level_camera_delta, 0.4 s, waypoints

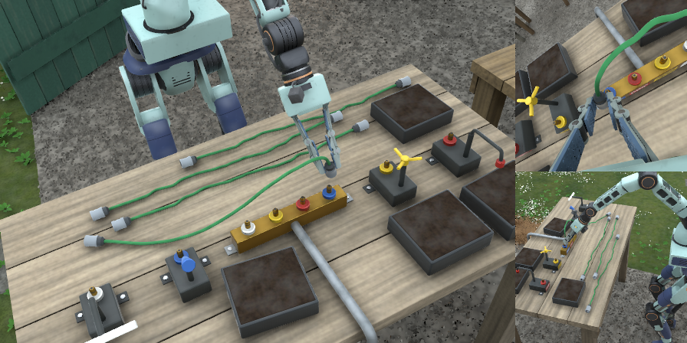R 80 785 803, 28 83 -49, -96 20 -21, 23. Base. Camera 900, -6 71 71, 100 9 0

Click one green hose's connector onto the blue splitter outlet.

R493498484475480510479
